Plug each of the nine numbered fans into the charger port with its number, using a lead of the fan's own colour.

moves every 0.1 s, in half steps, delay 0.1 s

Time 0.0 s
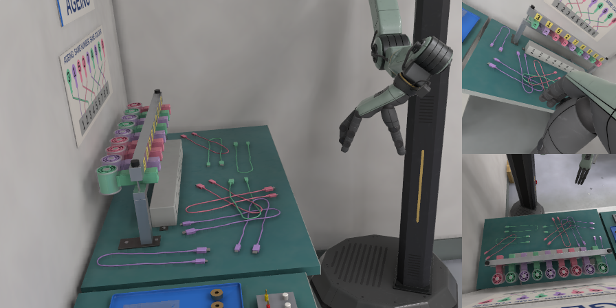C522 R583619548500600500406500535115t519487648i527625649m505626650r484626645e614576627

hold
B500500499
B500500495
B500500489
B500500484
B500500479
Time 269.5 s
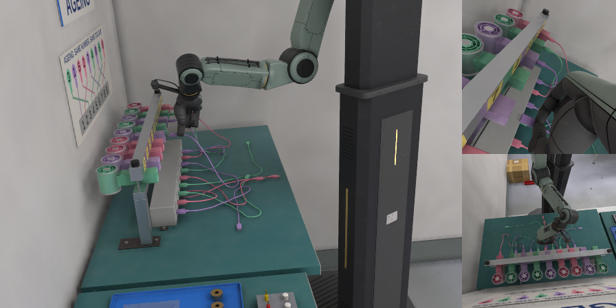C522 R451632627484598489502511599000t522545629i525563631m509554577r487551568e545583633

hold
Rm500500501r499500500
R503500501500500500500r500500501
hold
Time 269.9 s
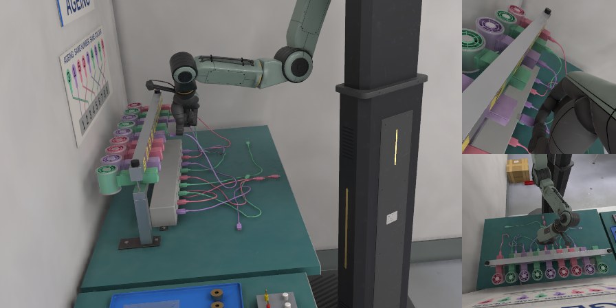C522 R450632627488599489502511599000t522545629i525563631m509554577r486551568e541581632

hold
R494500500498500501500
R489500500498498501500
R489500500498498501500
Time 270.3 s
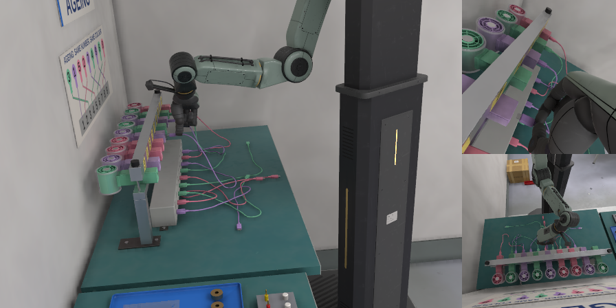C522 R450632627488599488502512599000t522545629i525563631m509554577r487551569e541581632

R489500500
R489500500
R488498498
R485498495505500502500t501505498
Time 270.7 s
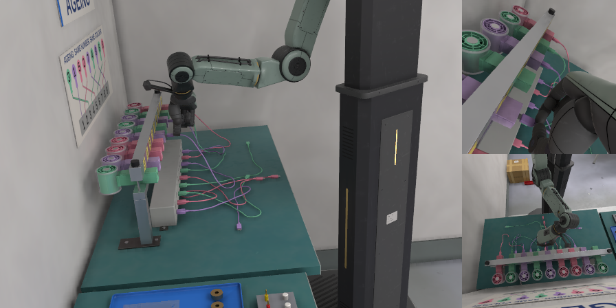C522 R448632627488599488501513599000t522545629i525563631m509554577r487551569e539581632

R482498494508500503500t501506498i501494497m500500499r500500499
R480498493512500502500t501507497i501493496
R477498492513500501500t502507497
R482500493511500500500t502508496i502491494
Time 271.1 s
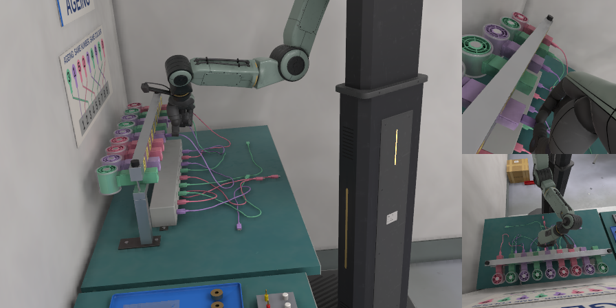C522 R446632627488599495502506600000t521546629i525564632m509554577r487551568e538580630

R485498495507498501500
R491500499498498501500m500501499
R496500502489500500500
R499500503487500499500
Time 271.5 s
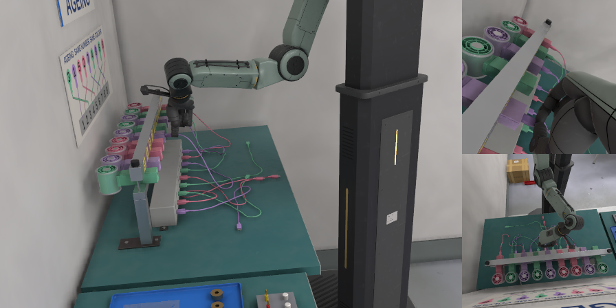C522 R446632627487599496501504600000t521546628i525564631m509554576r487551568e537579629

R502500504489500500500
hold
hold
Rt501506497i501493496
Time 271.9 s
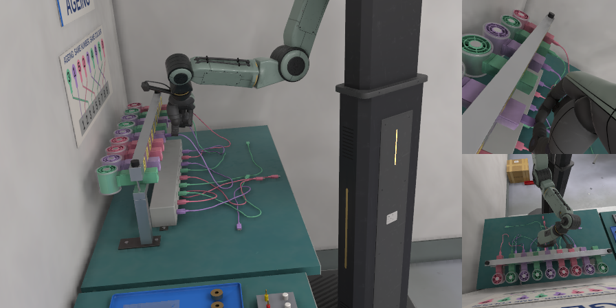C522 R446632627487599490501510599000t522546629i526563631m509555576r487551568e538580631

Rt501503498i500495497
Rm500499501
Rr500500501
Ri501496498m500499502r500499502
Rt501500500i500502499m499501504r500498505
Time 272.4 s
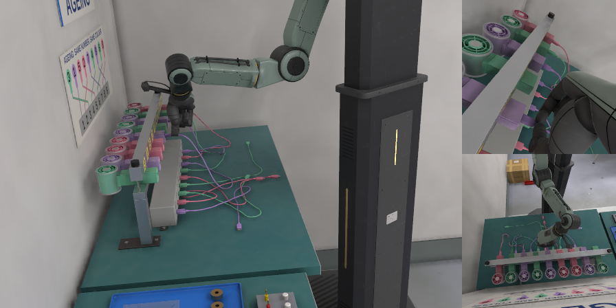C522 R446632627487599490502510600000t522545628i525563631m509554576r487551568e538580631

Rt500496500i499508499m499499511r500497508
Rt500495500i499509499r500498510
Rt500495500i499508500m500499508
hold
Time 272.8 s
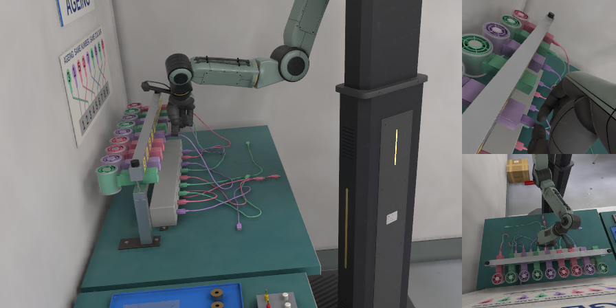C522 R447632627487599490502510600001t522542628i524571630m508552587r487548578e538580631

Rm500500502
hold
R502494499i500499500
R504486500
R514478503
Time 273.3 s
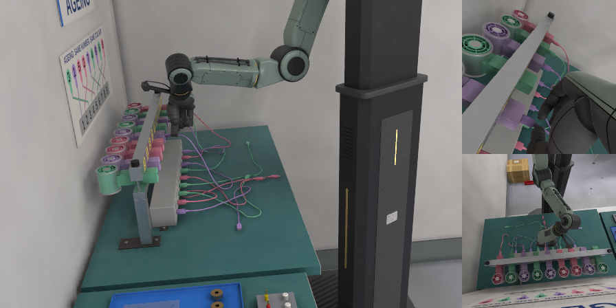C522 R447631627487599490502510599004t522540628i524573630m508552589r487548580e538580631

R524472505
R537474515500502500500
R550486531500506500500
R559502551500514500500
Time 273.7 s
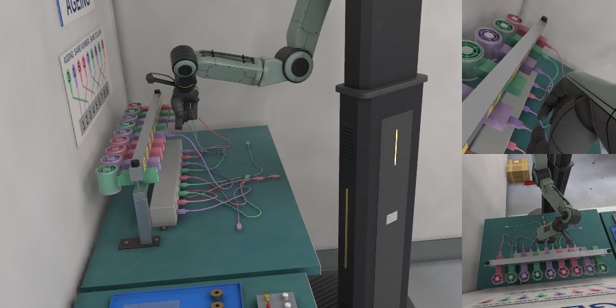C522 R452626628487599490502510599004t522540628i524573630m508552589r487548580e543582632

R562518565503526501500
R564528571503534501500
R561532572503538503500
R559534573505540502500
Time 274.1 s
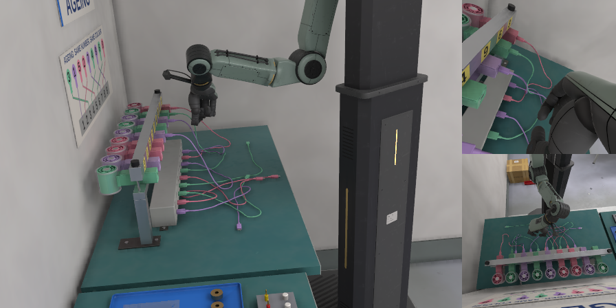C522 R465629642484599493519510598004t522540628i524573630m508552589r487548580e554585638

R557538574505542502500
R555538574505542502500
R553538575506542500500
R553540575506544500500
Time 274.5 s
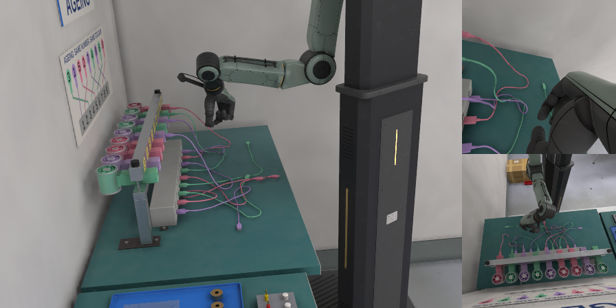C522 R477637659481598502548508587004t522540628i524573630m508552589r487548580e561587642

R551540574507544501500
R549542575506544500500
R547542576506546500500
R545544576508548499500
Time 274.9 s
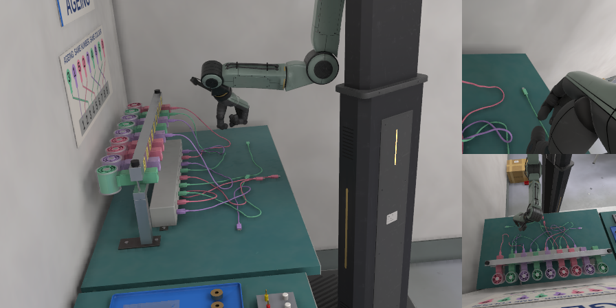C522 R488646676483598511574505567004t522540628i524573630m508552589r487548580e564587644

R543546575508548499500
R538544571507548497500
R535542563506546498500
R527542554506542498500
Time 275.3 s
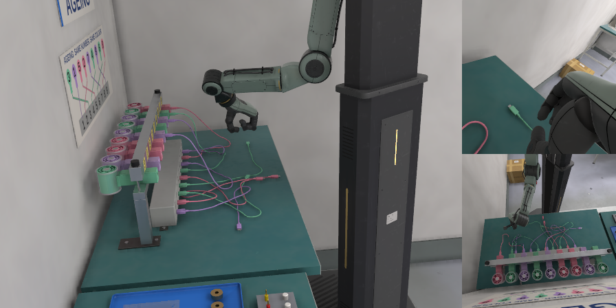C522 R498656693490597521593502536004t522540628i524573630m508552589r487548580e559586647

R520542542506538498500
R512538528504528498500
R505532513502516499500
R502522504502508499500
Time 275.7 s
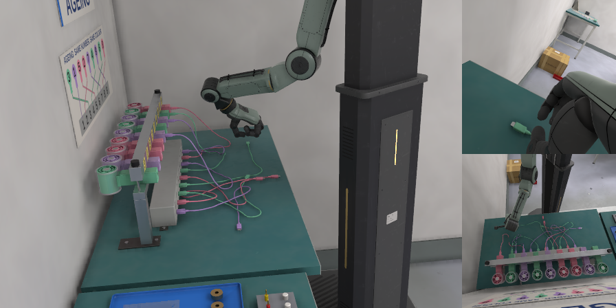C522 R503665702498597526600500509004t522540628i524573630m508552589r487548580e551585652

hold
hold
R500500500
hold
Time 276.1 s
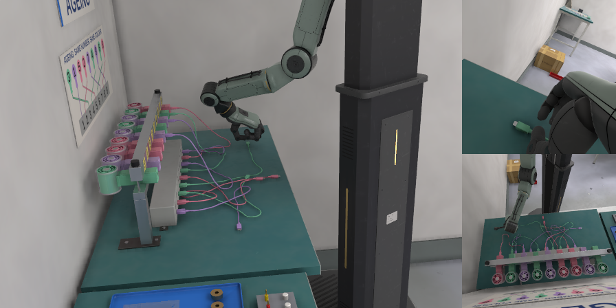C522 R504668703499596527600500505004t522540628i524573630m508552589r487548580e549584653

R498508501
R497522503
R497530503
R500526500
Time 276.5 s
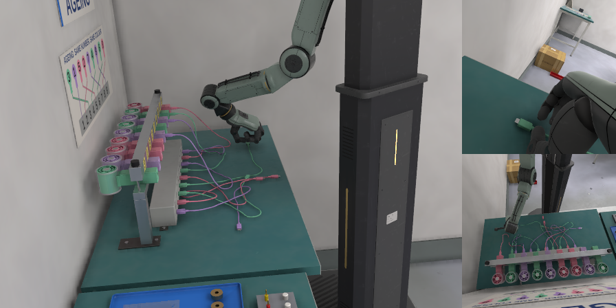C522 R503672703499596527600500505004t522540628i524573630m508552589r487548580e547583654

R500518500
R500512500
R500508500
hold
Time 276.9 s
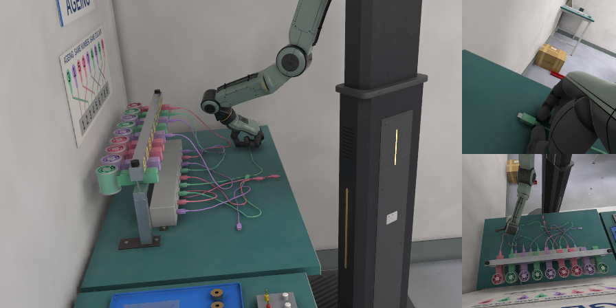C522 R503675703499596527600500505003t522540628i524573630m508552589r487548580e545583655

Rt500500501
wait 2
Rt500502501i500497500
Rt500504501i501495501
hold
Ri501495500
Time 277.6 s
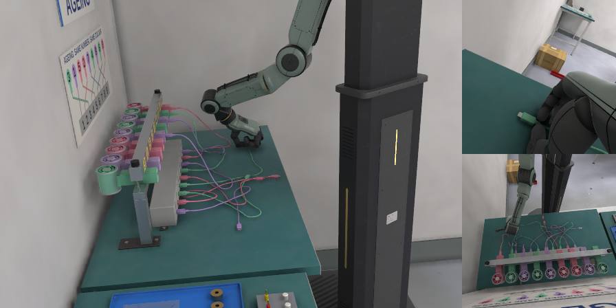C522 R503675703499596527600500505000t523543628i525569631m508552589r487548580e544583655

Rt499503500i500495500
Ri500495500
Rt499503500
Rt500499500i500499499
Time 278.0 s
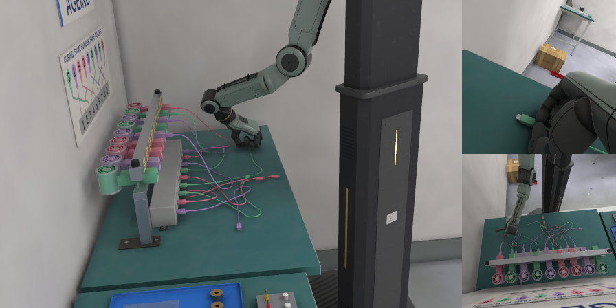C522 R503675703499596527600500505000t522545628i525565631m508552589r487548580e544583655

Rt501503499i501496498m500500498r500500498
Rm500500496r500500496
R502500499
R503492501t500504499i500495498m500500496r500500496
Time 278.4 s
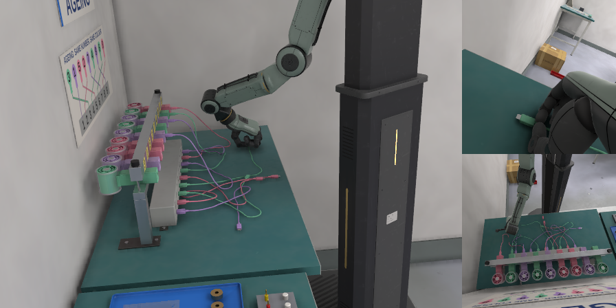C522 R503675703499596527600500505000t523546628i525564631m508552587r487548577e544583655

R503486501t500505498m500500496r500500497
R500482500t500504498m500500496r500500497
R500482500i501496498m500500496r500501497
R500480500m500500497r500501497
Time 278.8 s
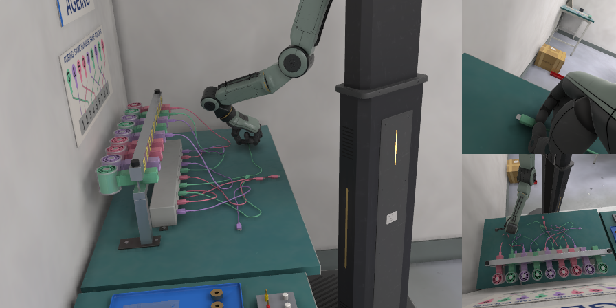C522 R503672703499596527600500505000t522546629i525563631m508553582r487548573e546583654

R500484500m500501497
Rr500501498
hold
hold
hold
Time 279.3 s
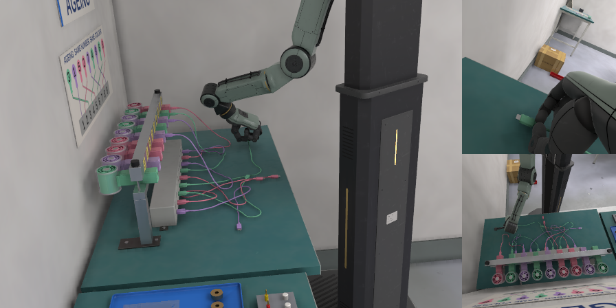C522 R503670703499596527600500505000t522546629i525563631m508554578r487550570e548584654

R499480498500496500500
R497460493501490502500
R487448479503480503500m500500499r500501499
R479442465506472504500t501505498i501495497
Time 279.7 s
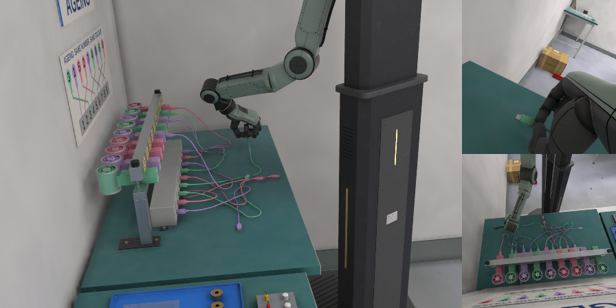C522 R502664702496596527599501510000t522546629i525563631m508554578r487550570e551584652

R469438452507464506500t501506497m500500498r500501498
R461438443507458506500t501507497i501493496
R456442436507456506500
R454446432505454507500t501508496i501492495
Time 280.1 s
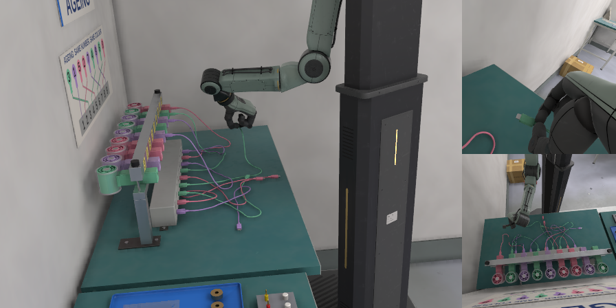C522 R495650691485595529592503538000t522546629i525563631m508554576r487551568e560587646

R452450431504454509500t501506497i502493496
R449454430504452509500t501504498i501496498m500500501r500500501
R448460429504450509500m500500503r500499503
R446464427502450510500
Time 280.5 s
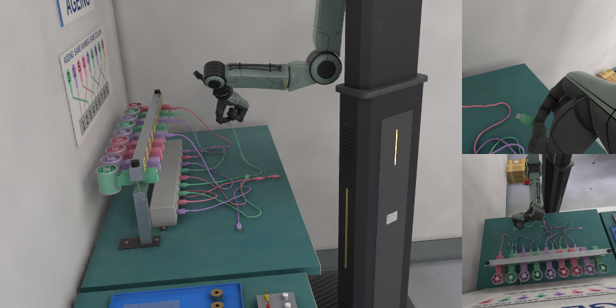C522 R484640676470592524573506568000t523546629i526563631m508554577r487551568e566587643

R443470426500448511500t500505498i500495497m500500503
R441478427499444513500
R441488432497444514500t500506497i501494496m500499500
R442496435497444512500t501504498i501496497
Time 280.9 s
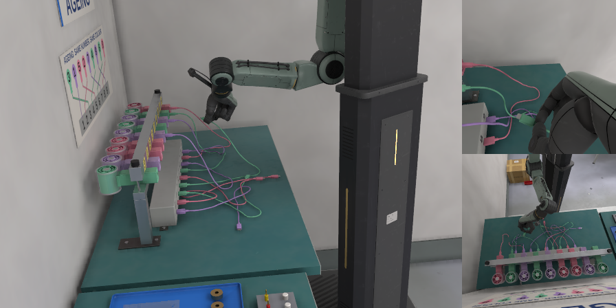C522 R471634659455589510541510591000t522546629i525563631m508553580r487550571e570587643

R444504445496448510500m500500501r500499501
R448508459496456510500
R447508472497466508500
R450508484496476506500i501496498m500500502r500500502
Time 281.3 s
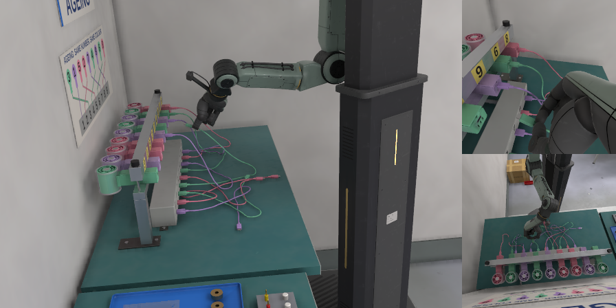C522 R459635647450586491506514599000t522546628i525564631m508553581r487550572e573588643

R456506493498486505500
R466504497499494503500
R482502499
Rt500505498i500495497m500500499r500500499
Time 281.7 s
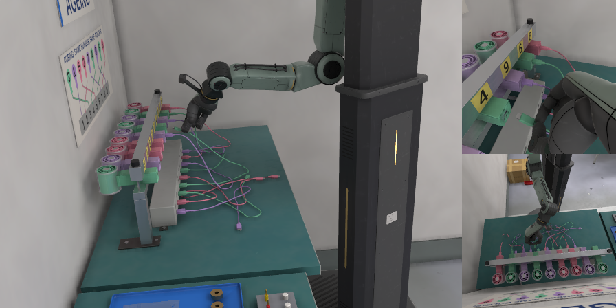C522 R450636645449585485497515599000t523546629i525564631m508553582r487550573e568587642

Rm500500497r500501497
Rt500504499
R500498500i501496498m500500497
R496494500503498488500r500500499
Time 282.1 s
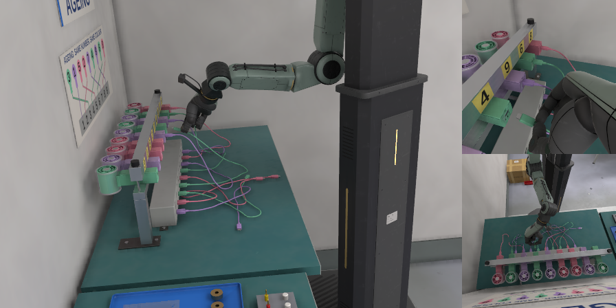C522 R450636645449585485497515599000t522546629i525564631m508553580r487551571e568587642

R496490500504498474500r500500499
R493486499504500468500t501504498
R493486499506500467500i501495497
R491486499506498467500i501494497m500501499r500501499
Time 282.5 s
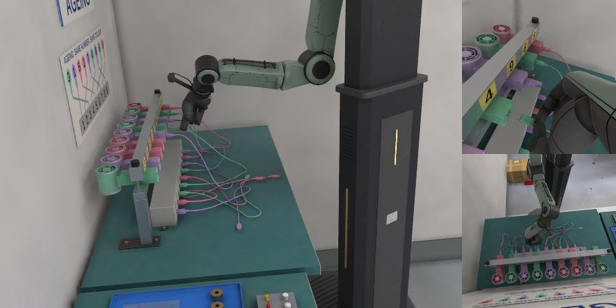C522 R450634645465593488499513599000t522546629i525564631m508553578r487551570e560586640

R493486499505498470500i501495497
R496490500503500481500
R498496501501500493500
Rm500499501r500499501
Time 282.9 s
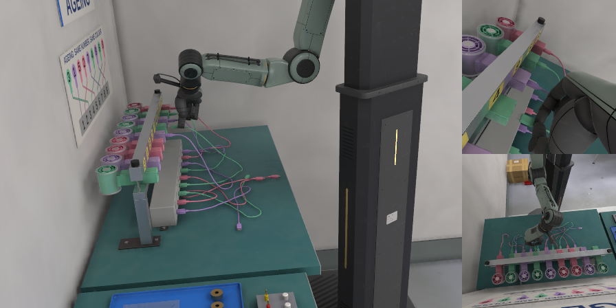C522 R449632645482598490500510600000t522546629i525564631m508554577r487552569e548584638

hold
hold
R496500500500500504500
R491500499499498507500
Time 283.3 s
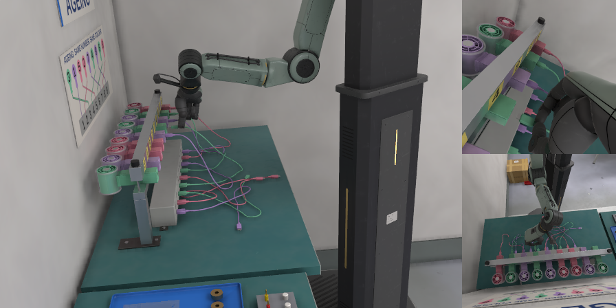C522 R449632646482598490500510600000t522546629i525564631m508553578r487551570e548584638

R489500500499498507500
R489500500
R491500499
R488500498
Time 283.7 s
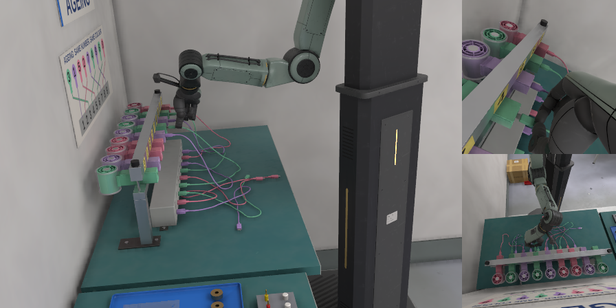C522 R447632645478597490498510599000t522546629i525564631m508553578r487551570e548584638

R486498497504500500500
R482498494507500501500t501505498i501494497m500501499r500501499
R477498492512500502500i501493496
R473496492514500503500t502506497
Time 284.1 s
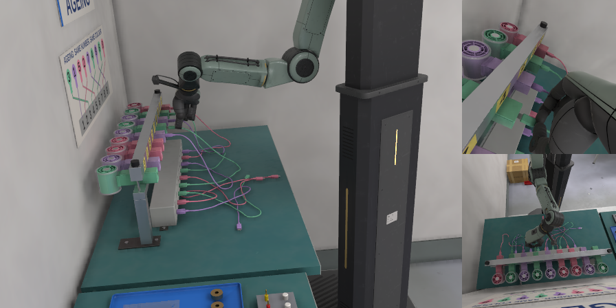C522 R446632645478597493499506600000t521546629i525564632m508553578r487551569e546584637

R473496492512498502500i501492495
R474494496507498501500t502507496i502491495
R480494500496498502500
R487496501487498501500t502508496i502490494m500500499r500500499
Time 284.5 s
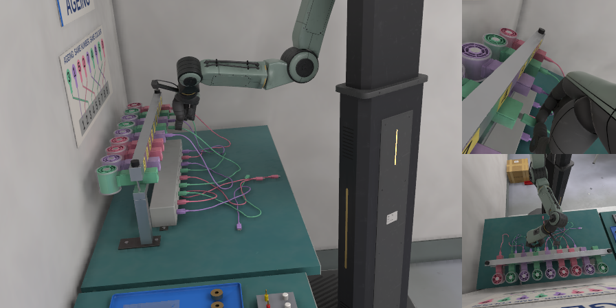C522 R446632645478598500499499600000t521547629i525565632m508554577r487552569e545583636

R490496502487500501500
R491496499491500499500
R493498499
hold
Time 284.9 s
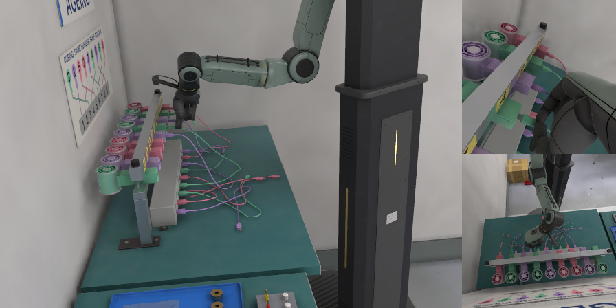C522 R446632645478597493499507600000t521547628i525565632m508554577r487551568e547584638

R493498499498500501500
hold
hold
R497498499
